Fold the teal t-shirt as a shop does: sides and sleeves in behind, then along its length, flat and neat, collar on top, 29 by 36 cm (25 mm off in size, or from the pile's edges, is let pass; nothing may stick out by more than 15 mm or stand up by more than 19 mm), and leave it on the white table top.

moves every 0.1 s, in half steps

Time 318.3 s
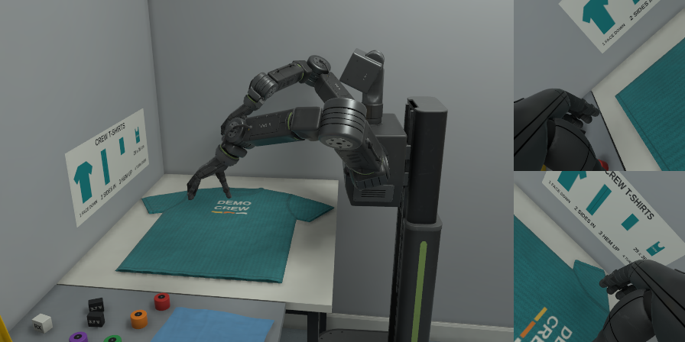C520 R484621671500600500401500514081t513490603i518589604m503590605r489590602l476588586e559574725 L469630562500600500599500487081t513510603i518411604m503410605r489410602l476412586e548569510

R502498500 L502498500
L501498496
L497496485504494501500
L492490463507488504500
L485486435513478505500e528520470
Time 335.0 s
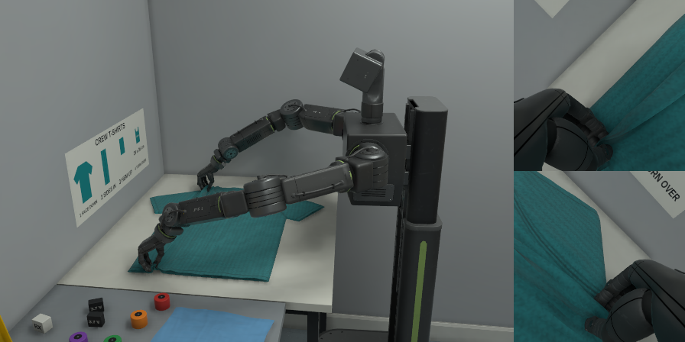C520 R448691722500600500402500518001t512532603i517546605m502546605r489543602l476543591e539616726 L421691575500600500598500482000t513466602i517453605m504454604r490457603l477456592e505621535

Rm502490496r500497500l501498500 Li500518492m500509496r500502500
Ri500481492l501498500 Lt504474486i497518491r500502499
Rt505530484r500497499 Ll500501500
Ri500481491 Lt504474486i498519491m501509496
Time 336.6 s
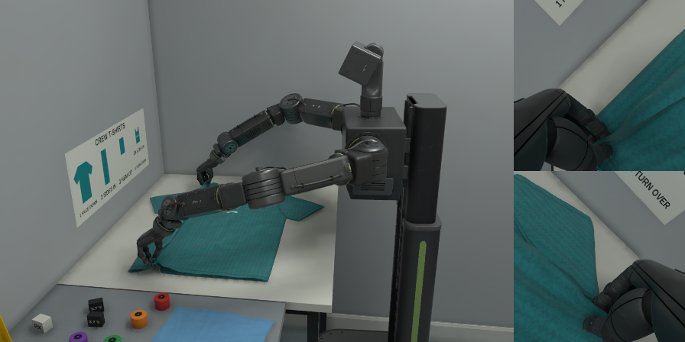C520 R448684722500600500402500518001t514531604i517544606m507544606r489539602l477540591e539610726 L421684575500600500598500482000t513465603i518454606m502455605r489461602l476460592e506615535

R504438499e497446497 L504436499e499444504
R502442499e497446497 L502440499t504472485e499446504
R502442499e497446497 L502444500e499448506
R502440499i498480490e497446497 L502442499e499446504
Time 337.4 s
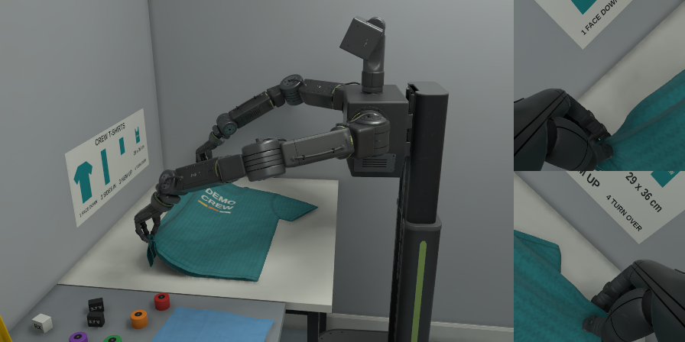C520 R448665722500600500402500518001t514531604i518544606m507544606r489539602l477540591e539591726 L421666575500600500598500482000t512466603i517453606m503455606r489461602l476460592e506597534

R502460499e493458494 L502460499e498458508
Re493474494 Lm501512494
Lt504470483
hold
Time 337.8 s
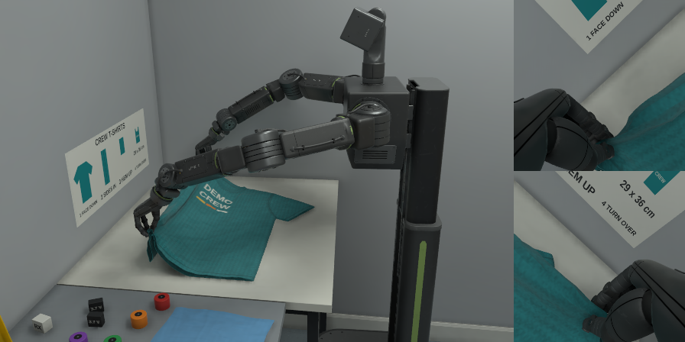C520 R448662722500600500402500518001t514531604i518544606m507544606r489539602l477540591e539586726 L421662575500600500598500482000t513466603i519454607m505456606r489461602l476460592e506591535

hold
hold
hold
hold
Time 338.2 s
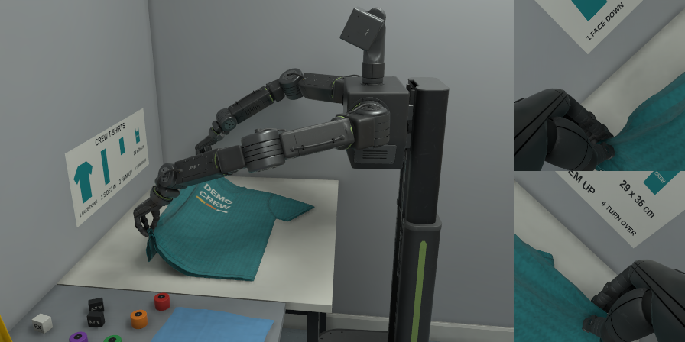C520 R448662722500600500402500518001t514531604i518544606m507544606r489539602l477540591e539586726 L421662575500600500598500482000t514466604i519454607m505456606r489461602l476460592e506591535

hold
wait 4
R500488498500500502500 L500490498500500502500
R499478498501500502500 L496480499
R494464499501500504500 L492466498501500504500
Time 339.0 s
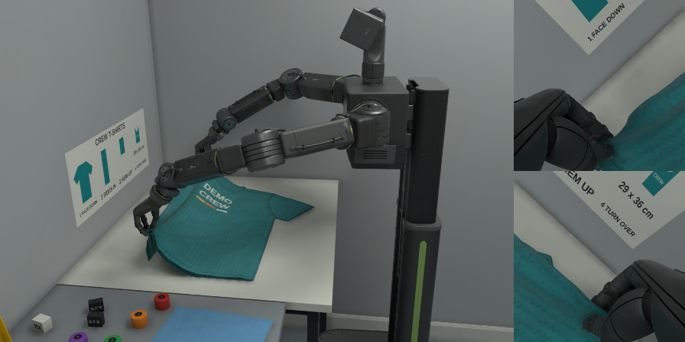C520 R448661722500600500402500518001t514531604i518544606m507544606r489539602l477540591e539585726 L421661575500600500598500482000t514466604i519454607m505456606r489461602l476460592e506591534

R490452498502500507500 L490454498501500506500
R486440499502500509500 L487440495502500509500
R482430498502500511500 L483430494502500511500
R480424497502500511500 L479422493502500511500
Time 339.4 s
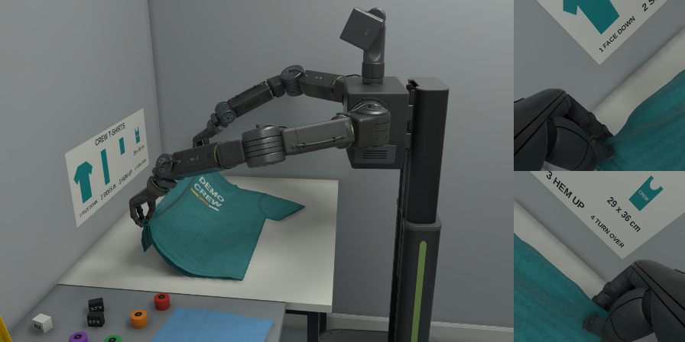C520 R445652722495600501402495518001t514531604i518544606m507544606r489539602l477540591e540582727 L418653574496600501598504482000t514466604i519454607m505456606r489461602l476460592e506588533

R482422498502500511500e499472498 L479420493503500511500
R480420497502500511500e499472496 L479418495503500511500
R480418497503500511500e498468493 L481420495503500511500
R481418495503500511500 L481420495502500511500
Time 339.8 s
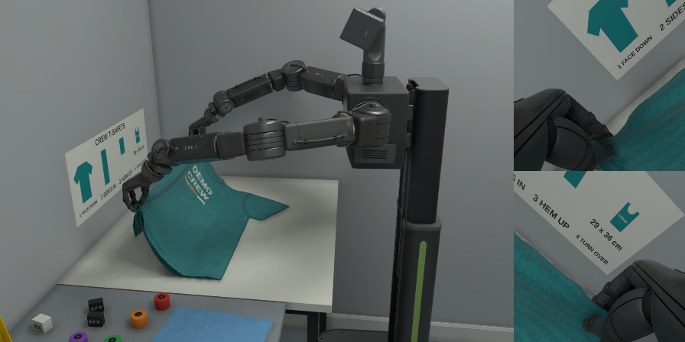C520 R441640722490599502402490518001t514531604i518544606m507544606r489539602l477540591e541577727 L414640573490599502598510482000t514466604i519454607m505456606r489461602l476460592e507583532

R482418496503500513500 L481420495501500513500e499470506
R482420496503500513500 L481420493503500515500
R482420498503500515500 L481420493504500517500
R482418498504500517500 L481420493504500517500
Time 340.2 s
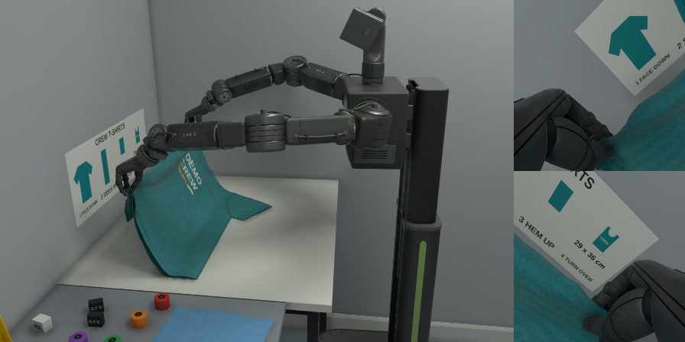C520 R437627721483598503403482518001t514531604i518544606m507544606r489539602l477540591e541573726 L410628573482598503597518482000t514466603i519454607m505456606r489461602l476460592e507579531

R482420496504500519500 L481418493504500517500
R482418496504500519500 L481420493504500517500
R481420495504500519500e498476491 L481418493504500519500
R482420496504500517500 L483420494504500519500
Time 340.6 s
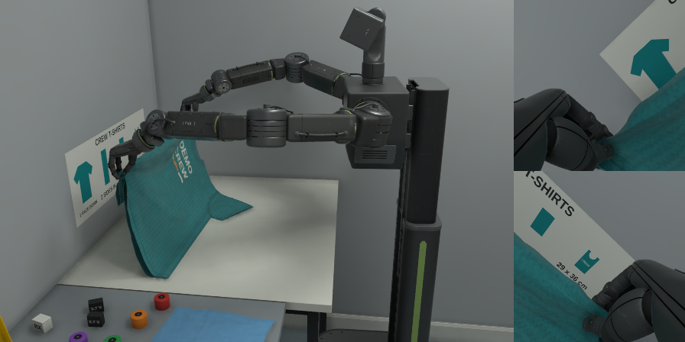C520 R434616721474596505405474517001t514531604i518544606m507545606r489539602l477540591e542570726 L407617572474597505595526483000t514466603i519454607m505456606r489461602l476460592e508575531

R483420494504500517500 L483420494504500519500e501476506
R485418494504500517500 L485418494504500517500
R485418494504500519500 L487418495504500517500
R486418497504500519500 L487418495504500519500
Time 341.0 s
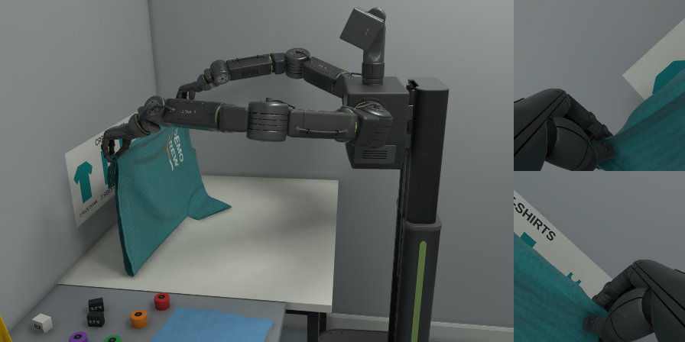C520 R431604720465593506408464517000t514531604i518545606m507545606r489539602l477540591e543566725 L404604571465593506592536483000t514466603i519454607m505455606r489461602l476460592e509572531

R488418497504500519500 L488420497504500519500
R489418495504500519500 L488418497504500519500i496523489
R491418496506500520500e498476489 L491420496504500519500
R491420496506500520500 L491420496504500519500
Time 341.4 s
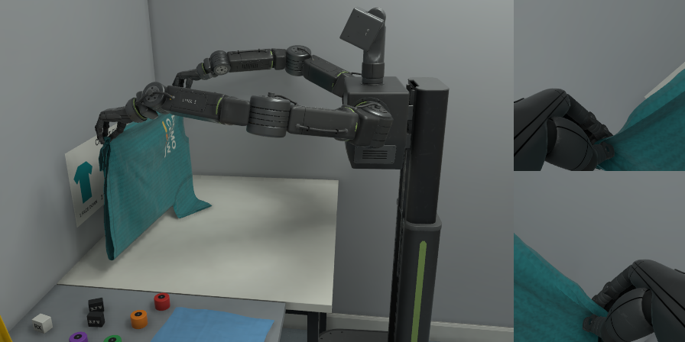C520 R428589720454589508413453516000t514532604i519545606m507545606r489539602l477540591e543563725 L400590570454589508587546484000t514466603i519454607m505455606r489461602l476460592e509569531

R492418498506500520500 L493418496506500520500
R492418498504500519500 L493418496506500520500e499478512
R492418498503500521500 L492418498505500522500
R493418496503500521500 L493418496503500521500
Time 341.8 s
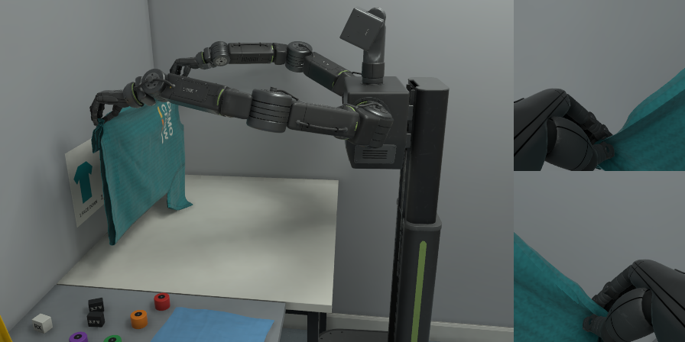C520 R426578719446584510418445515000t514532604i519545606m507545606r489539602l477540591e543560724 L398578570446584510582555485000t514466603i519454607m505455606r489461602l476460592e510565532

R495418497504500519500 L495418497503500521500
R495418497506500520500 L497418497504500519500
R497418497506500520500m497488494 L497418497506500520500
R497424497504500519500 L499426498504500517500
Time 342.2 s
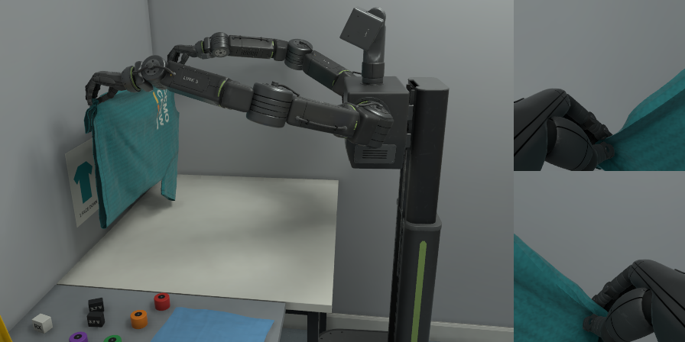C520 R424563719436576512425435513000t514532604i519545606m506545606r489539602l477540591e543557722 L396563570436576512575565486000t514466603i519454607m505455606r489461602l476460592e510563533

R499434498502500517500t503532483e493484486 L499434498504500517500
R500448498503500513500i497478490 L500446500503500513500
R500460498502500511500t504533482m503489494 L500460498502500511500
R502474499 L502474499
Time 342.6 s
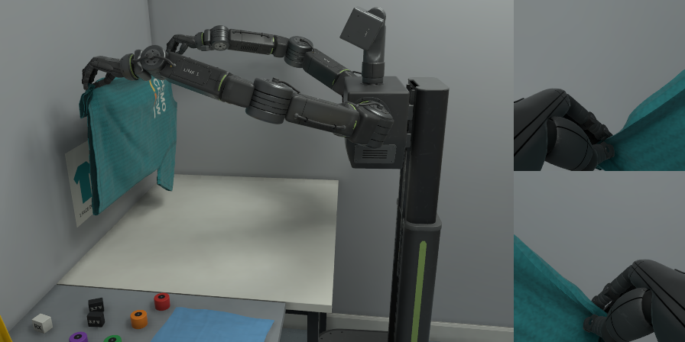C520 R423554719431571512430429513000t513532604i518545606m501543606r489539602l477540591e543555721 L395554570431571513570570487000t514466603i519454607m505455606r489461602l476460592e510561535

R502486499i497478489m503488494
hold
hold
hold
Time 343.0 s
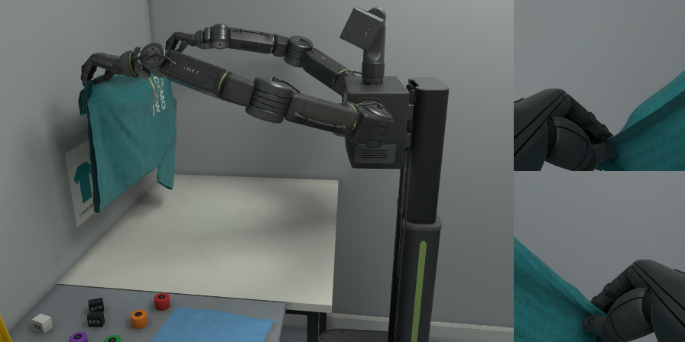C520 R422552719429570512431428513000t514532604i519545606m506544607r489539602l477540591e543555720 L395553569430570513569571487000t514466603i519454607m505455606r489461602l476460592e510560535

hold
hold
R506498499
L506498499
R506498499
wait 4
R509504498500500498500 L511504497
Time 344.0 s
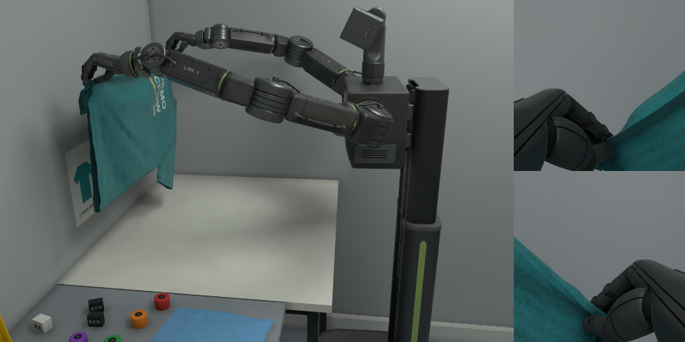C520 R423552719429570512431428513000t514532604i519545606m506544607r489539602l477540591e543555721 L395552570430570513569571487000t514466603i519454607m505455606r489461602l476460592e510560535

R515510497499500496500 L515510495
R521516497498500491500 L524518495500498498500e510502478
R528522494497500487500 L530524495499500496500e513500472
R534530494498500483500 L537532492499500494500
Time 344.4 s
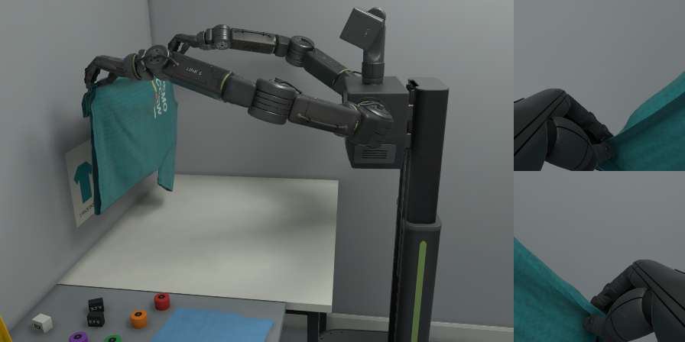C520 R425555718432573512429431513000t514532604i519545606m506544607r489539602l477540591e545555722 L398555569430570513569571487000t514466603i519454607m505455606r489461602l476460592e512560531

R541536493497500479500 L541538491499500494500
R543540492495500476500 L546542490498500491500
R546542490495500476500 L547544491498500491500
R546544490495500476500 L547544491498500491500
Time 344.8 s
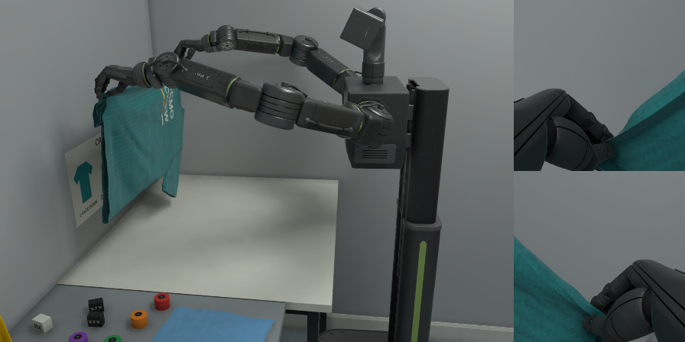C520 R431561717441580511421440515000t514531604i519544606m506544607r489539602l477540591e549555725 L404562568433573512572568487000t514466603i519454607m505455606r489461602l476460592e515562524

R546544490495500476500 L547544491498500491500
R546542490495500476500 L547544493498500491500
R545542492495500476500e517498508 L547546493498500491500
R545542492495498476500 L547546491498500491500
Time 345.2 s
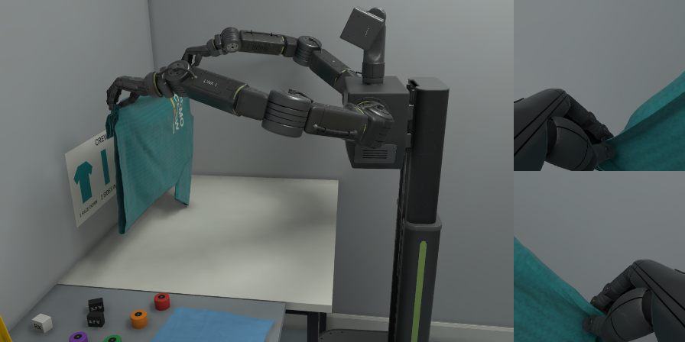C520 R438569716452587509414451516000t514531604i519544606m506544607r489539602l477540591e552555728 L411569567436576511575565487000t514466603i519454607m505455606r489461602l476460592e519565518

R545542492493500476500 L547546491498500491500
R545542492493500476500t503534481 L546544490498500491500e522512470
R543542492495500476500 L545542492500502492500e521510472
R541540493495500476500 L541540491500502492500
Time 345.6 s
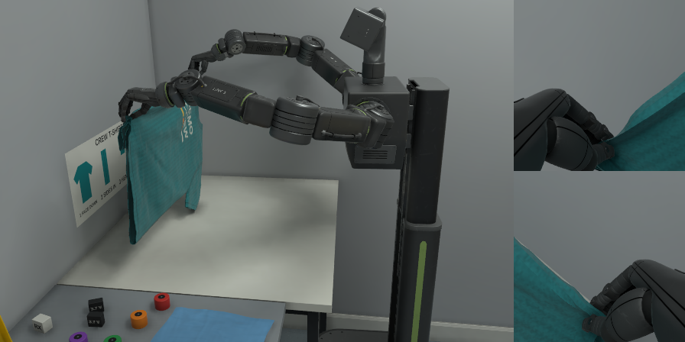C520 R445576715464593506409463517000t514531604i519544606m506544607r489539602l477540591e555556730 L418576566440579511578561486000t514466603i519454607m505455606r489461602l476460592e523568512

R536536494496500481500 L537534492499500494500
R528528494498500483500 L530528495499500494500
R522520495499500487500 L524520495499500496500
R515512497 L517512498
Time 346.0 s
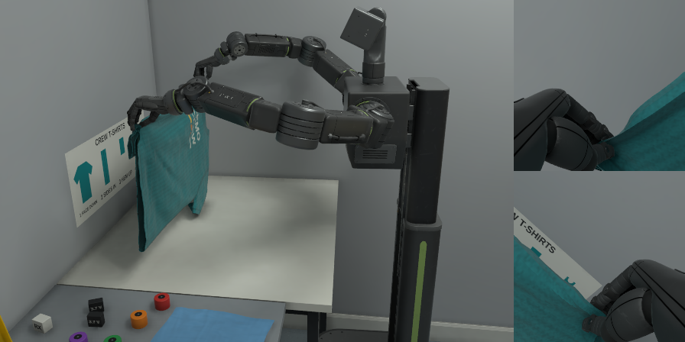C520 R450581714472596505406472517000t514531604i519544606m506544607r489539602l477540591e556556731 L423581565442581511580559486000t514466603i519454607m505455606r489461602l476460592e526569509

hold
R506500499
hold
hold
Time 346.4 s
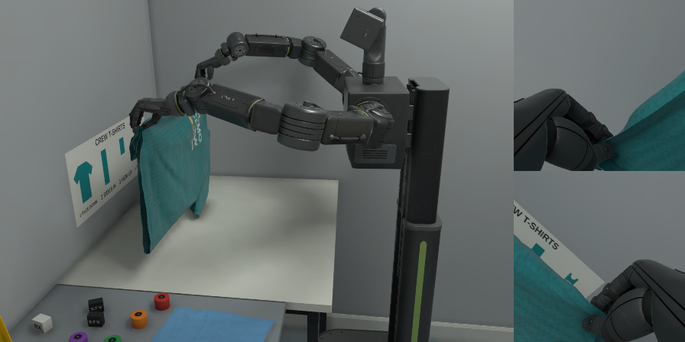C520 R451582714475597505405474517000t514531604i519544606m506544607r489539602l477540591e557557731 L424583565443581510580558486000t514466603i519454607m505455606r489461602l476460592e526570508

L502498499
hold
L500498498
hold
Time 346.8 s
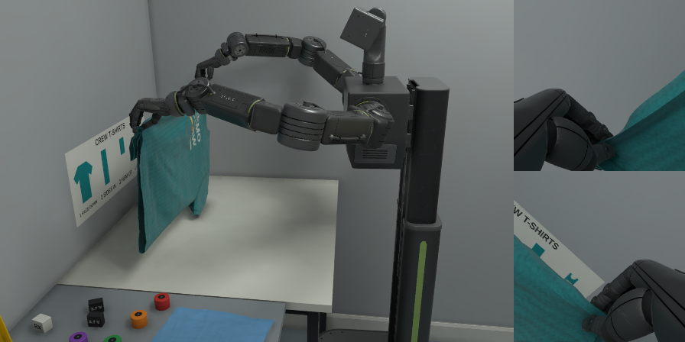C520 R451582714475597505405474517000t514531604i519544606m506544607r489539602l477540591e557556731 L424583565443581510580558486000t514466603i519454607m505455606r489461602l476460592e526570508

hold
hold
hold
hold
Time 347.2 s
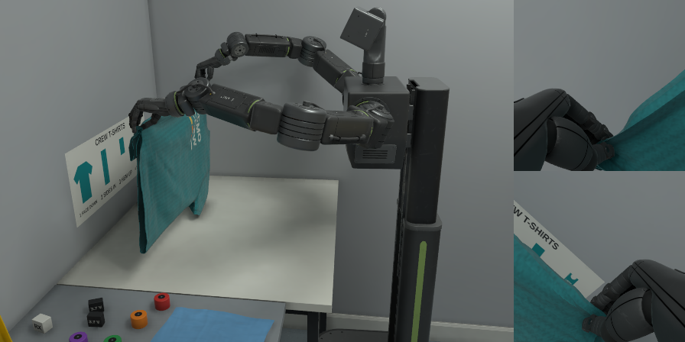C520 R451582714475597505405474517000t514531604i519544606m506544607r489539602l477540591e557556731 L424583565443581510580558486000t514466603i519454607m505455606r489461602l476460592e526570508

hold
hold
hold
L502498500
R503498503 L501498504 B499501501
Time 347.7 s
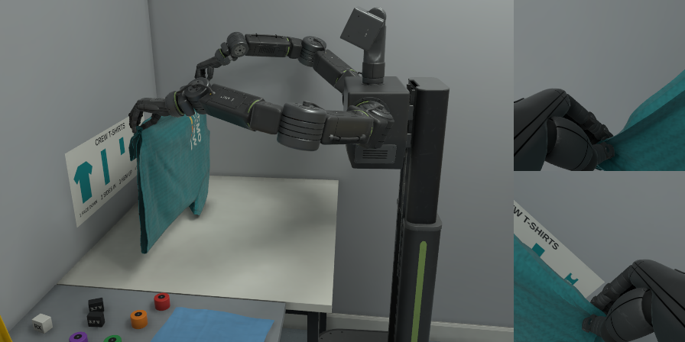C520 R451582714475597505405474517000t514531604i519544606m506544607r489539602l477540591e557556731 L424583565443581510580558486000t514466603i519454607m505455606r489461602l476460592e526570509

R502498509 L498498508 B498502501
R503498515 L497498514 B497504502
R502498519 L493498519500502500500 B496505503
R500498525500502500500 L490498526 B495506504
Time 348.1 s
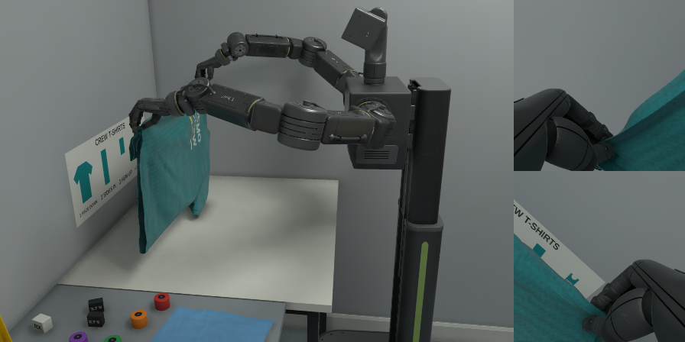C520 R451582714475597505405474517000t514531604i519544606m506544607r489539602l477540591e557557730 L424583564443581510580558486000t514466603i519454607m505455606r489461602l476460592e526569508

R501498531 L488498532500504500500 B494507505
R499498537500504500500 L486498540 B494508506
R500498541 L483498545 B493509506
R499496545500504500500 L480498549500504500500 B492510506
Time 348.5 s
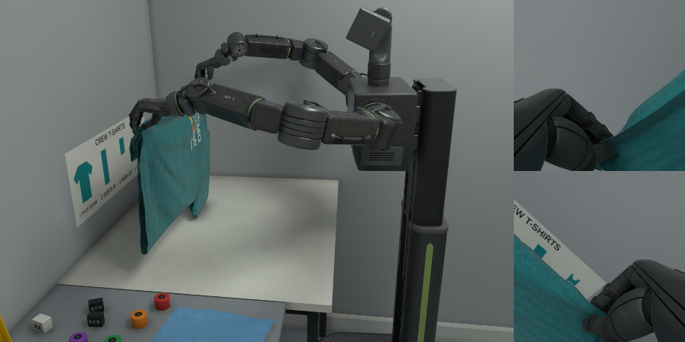C520 R451582713475597505405474517000t514531604i519544606m506544607r489539602l477540591e557558726 L424583563443582510580558486000t514466603i519454607m505455606r489461602l476460592e526569507

R498496551500504500500 L479498555e466488545 B491511507
R500496553500504500500 L480496557500504502500 B491512508
R499498557500504500500 L477496560500504502500 B490512508
R498498559500504500500e494504499 L477498562 B490512508
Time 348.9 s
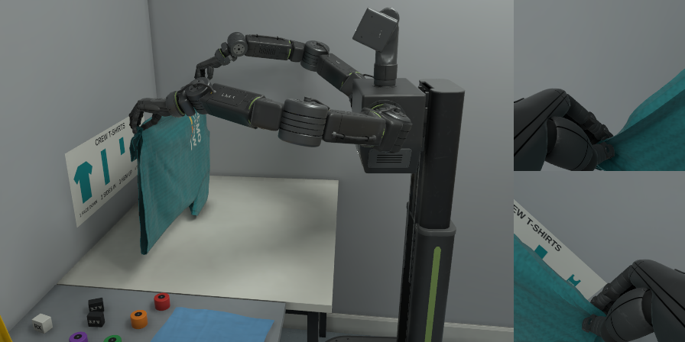C520 R451582713475597504405475517000t514531604i519544606m506544607r489539602l477540591e558560720 L425582563443582510580558486000t514466603i519454607m505455606r489461602l476460592e527567506

R498498561500506500500e495504497 L474498566502504500500 B490513509
R500498562e493502496 L474498566502506500500 B490513509
R498498559502506500500 L474500564 B489513508
R498496559 L476498564500504502500 B489512508
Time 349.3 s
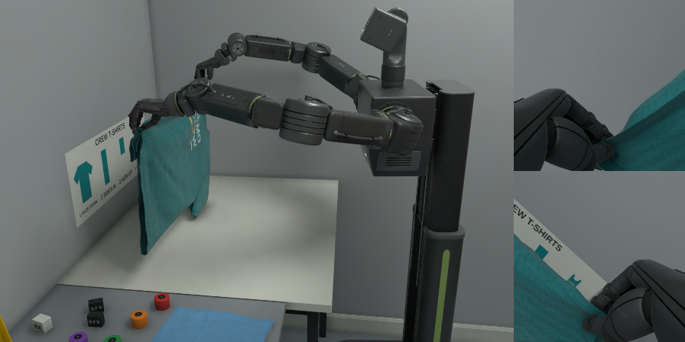C520 R451582712475597504405475517000t514531604i519544606m506544607r489539602l477540591e559560712 L425583563443582510580558486000t514466603i519454607m505455606r489461602l476460592e527566507

R500496560501506502500 L477496562500504502500 B490512508
R499498557 L477498562500504500500 B491511508
R497500555500504500500 L476500558500504500500 B491511507
R496498550500504500500 L479500555500504500500e478496558 B492510507
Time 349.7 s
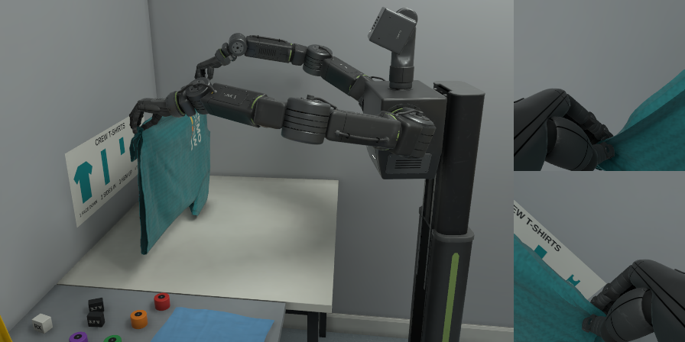C520 R451582713475597504405474517000t514531604i519544606m506544607r489539602l477540591e559562706 L425583563443582510580558486000t514466603i519454607m505455606r489461602l476460592e528567509

R499498545500504500500 L482498549 B493510506
R501496539 L485496544500504502500 B493509505
R502498535500504500500 L486498540 B494507505
R503498532 L490496535 B495506505
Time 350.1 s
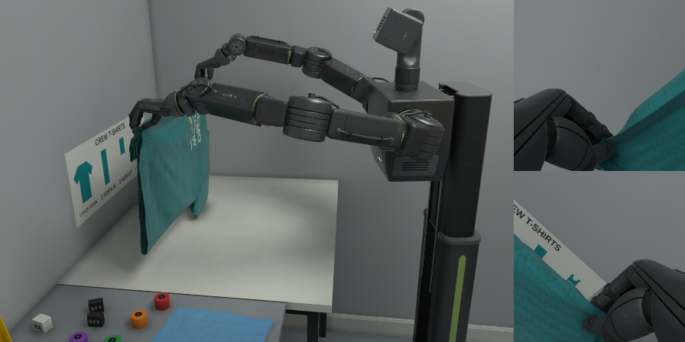C520 R451582713475597504405474517000t514531604i519544606m506544607r489539602l477540591e558563700 L424583563443582510580558486000t514466603i519454607m505455606r489461602l476460592e530566511

R502498527 L489498528500502500500 B496505503
R499498520502502500500 L491500520 B497504502
R502498511 L497500514 B498502502
R503498505 L501498506
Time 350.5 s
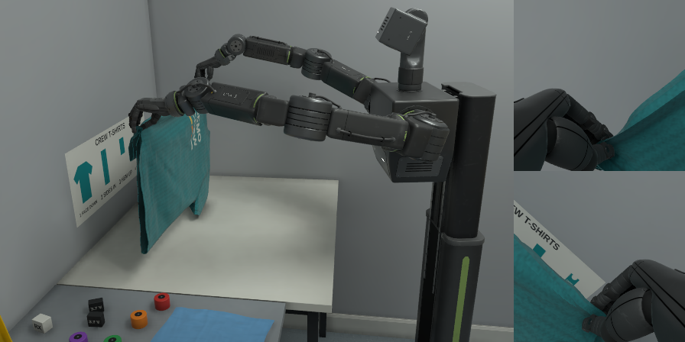C520 R451582714475597504405474517000t514531604i519544606m506544607r489539602l477540591e557563696 L424582564443582510580558486000t514466603i519454607m505455606r489461602l476460592e530566513

hold
hold
hold
hold
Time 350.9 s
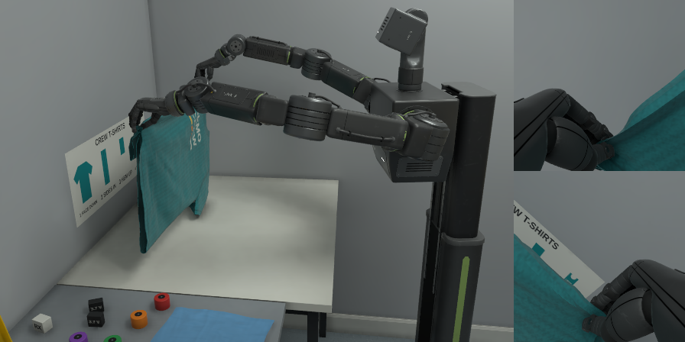C520 R451583715475597505405474517000t514531604i519544606m506544607r489539602l477540591e557563697 L424582565443582510580558486000t514466603i519454607m505455606r489461602l476460592e530566514

hold
hold
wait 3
R509504496 L509504496
R516510494 L518512494500500498500
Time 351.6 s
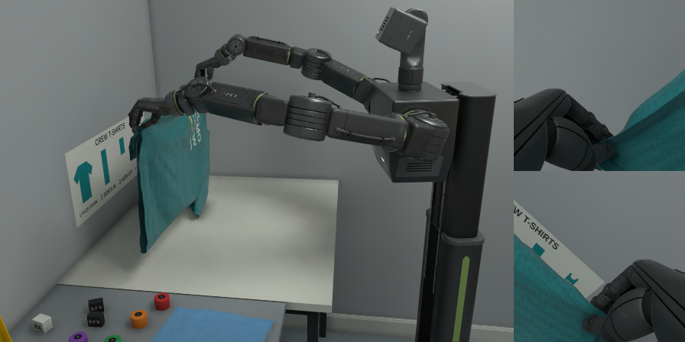C520 R451583714475597505405474517000t514531604i519544606m506544607r489539602l477540591e557563697 L424583565443582510580558486000t514466603i519454607m505455606r489461602l476460592e530566513

R527520492500500498500 L527522492499500496500
R537530490 L537530492499500494500
R546540488499500496500 L546538490499500494500
R554546488499500496500 L552546488500500492500
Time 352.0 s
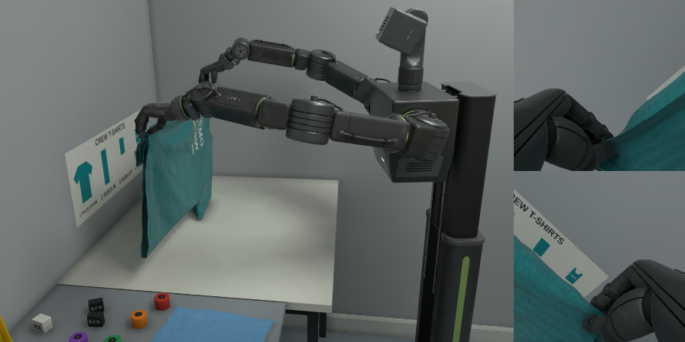C520 R456587714475597505405475517000t514531604i519544606m506544607r489539602l477540591e562565701 L429587564445583509582556485000t514466603i519454607m505455606r489461602l476460592e531568509

R557550487499500496500 L555552486498500491500
R559552485499500496500 L557554485498500489500
R559554485498500493500 L559554485498500489500e513512462
R561554486 L559554485498502489500e515510463
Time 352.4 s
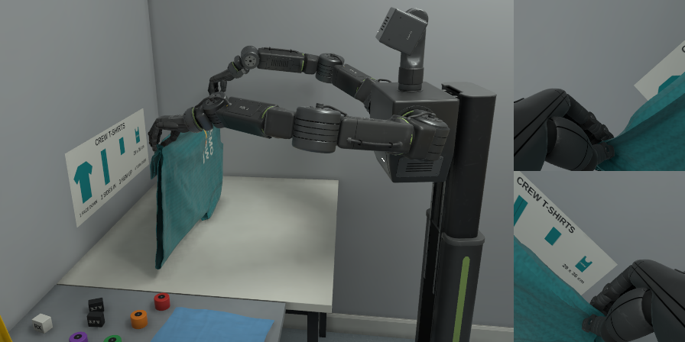C520 R463595712477597505404477517000t514531604i519544606m506544607r489539602l477540591e571569708 L436595563449585509584552485000t514466603i519454607m505455606r489461602l476460592e534570501

R561554486498500493500 L559554487498502489500
R561554486 L559556487498500489500
R559554485499500494500 L557556487498500489500
R559554485 L557554485498500489500
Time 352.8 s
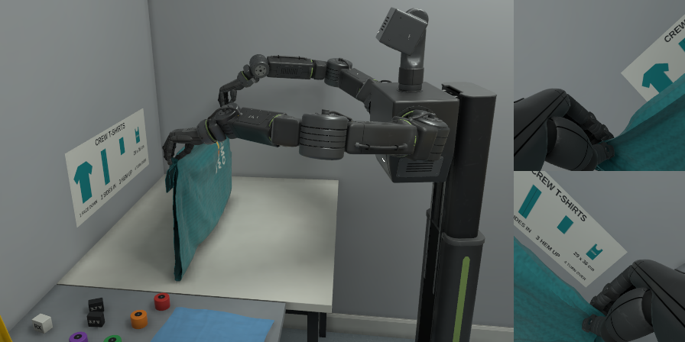C520 R472604711480598504404480518000t514531604i519544606m506544607r489539602l477540591e580575712 L445604561453588508587547484000t514466603i519454607m505455606r489461602l476460592e536572496

R559554487498500493500 L557554485498500489500
R559554487 L559554485498500491500
R559552487497500495500 L559554487498500491500e515516473
R559552485499500496500 L559554487498502491500e514512477
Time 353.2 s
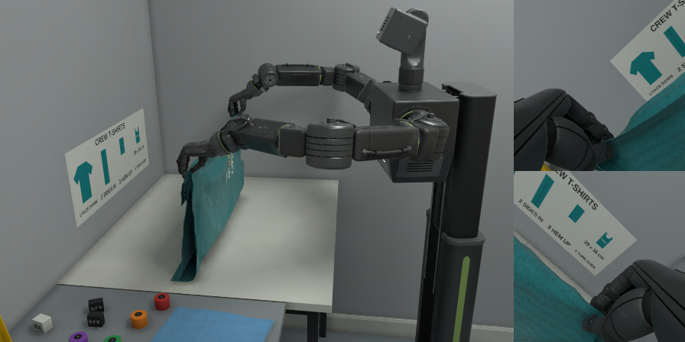C520 R483614709483598503403483518000t514531604i519544606m506544607r489539602l477540591e587580715 L455614560458591507589542484000t514466603i519454607m505455606r489461602l476460592e539576491

R559554485499500494500 L557556487498502489500
R559554485 L557554487498500489500
R559554485498500493500 L557556485498500489500
R559554487 L559554485498500489500
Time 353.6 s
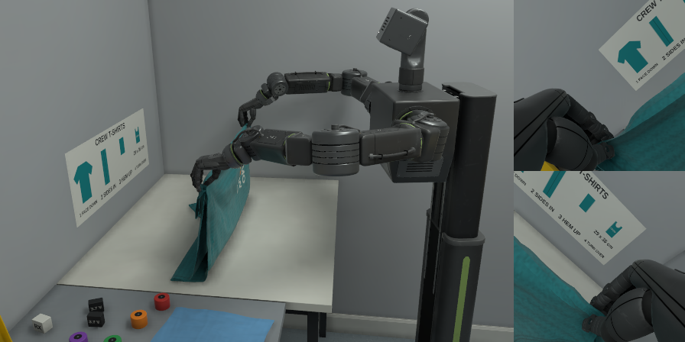C520 R491622707485599503403485518000t514531604i519544606m506544607r489539602l477540591e595585716 L463622558463593507591538484000t514466603i519454607m505456606r489461602l476460592e541578487

R559554487 L559554485498500491500
R559554485 L559554487498500491500
R559552485500500498500 L557554487498500491500
R559552485e548530495 L557554487498500491500
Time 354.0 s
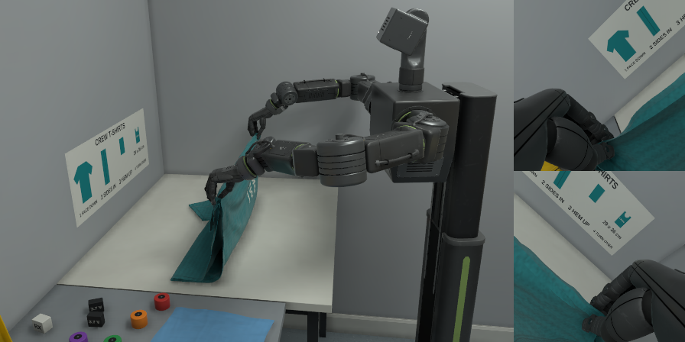C520 R501632705487599503403487518000t514531604i519544606m506544607r489539602l477540591e603590716 L474632556468594506593533483000t514466603i519454607m505456606r489461602l476460592e544582483

R557552485499498498500e545530494 L557554485498500491500
R557554485499498498500e545530492 L557554485498500491500
R559554485 L559554487
R559554487500500498500 L559554487499500494500
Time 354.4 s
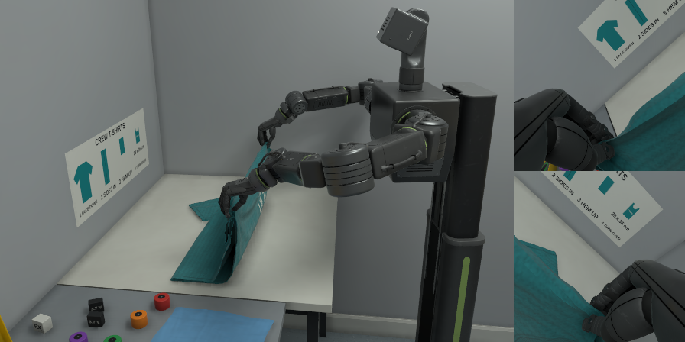C520 R510641704488599502402488518000t514531604i519544606m506544607r489539602l477540591e612595715 L483641555472596505594529483000t514466603i519454607m505456606r489461602l476460592e546586480

R559554487e546512490 L559556485500500492500e515520487
R559554487499500498500 L559554485498500491500
R559554487499500498500 L557554485498500491500
R559552487 L557554487498500493500
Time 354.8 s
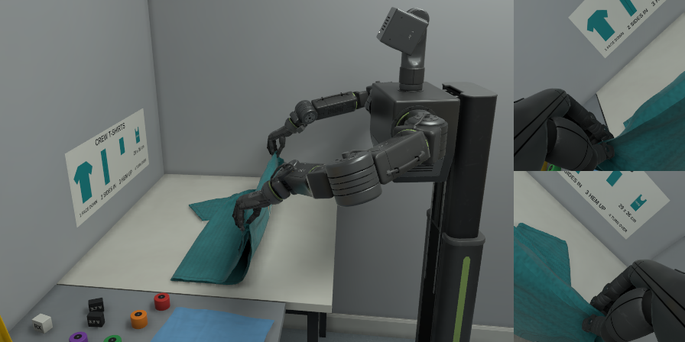C520 R519650702489599502402489518000t514531604i519544606m506544607r489539602l477540591e620597714 L492650553476597504595525483000t514466603i519454607m505456606r489461602l476460592e549590478

R553548486500500498500e535500490 L552550488499500494500
R548542489e531496491 L548544489499500494500
R539534491 L537534490
R530526493 L529524492499500496500
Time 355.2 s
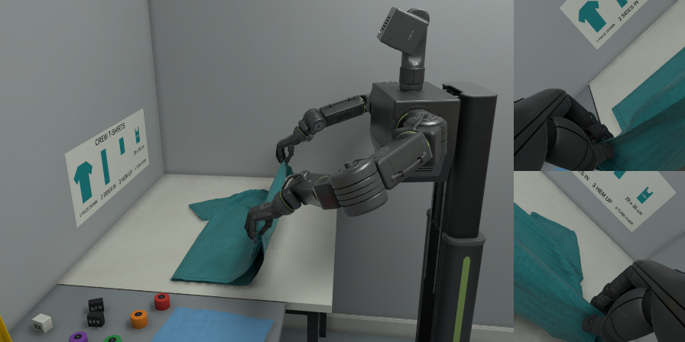C520 R526656701489599502402489518000t514531604i519544606m506544607r489539602l477540591e625597712 L499657552479598504596522483000t514466603i519454607m505456606r489461602l476460592e551593477

L517516496
hold
hold
hold
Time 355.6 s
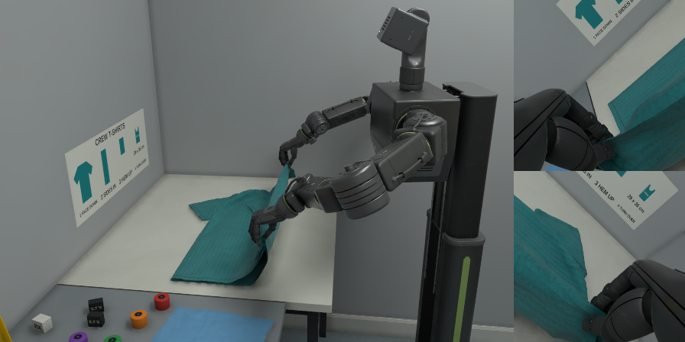C520 R529659700490599502402489518000t514531604i519544606m506544607r489539602l477540591e627597712 L502659551480598504596520483000t514466603i519454607m505456606r489461602l476460592e551595476

hold
R502498499
hold
hold
R500498498
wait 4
R507502498 L507502496
R514506495 L514506495
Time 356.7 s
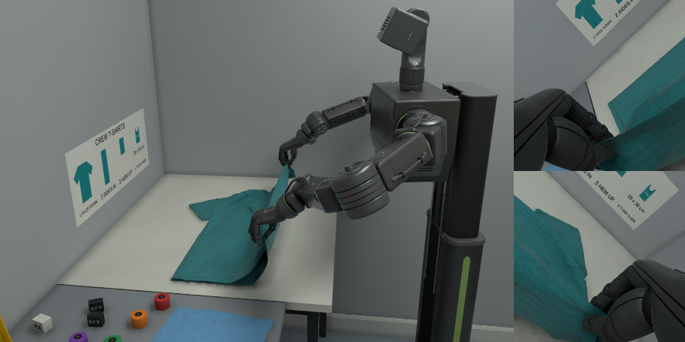C520 R529659700490599502402489518000t514531604i519544606m506544607r489539602l477540591e627597712 L502659551480598504596520483000t514466603i519454607m505456606r489461602l476460592e551595476

R522510495499500498500 L522512493
R528516494 L529516492500500498500
R535522492 L535522492
R539526491 L539526491
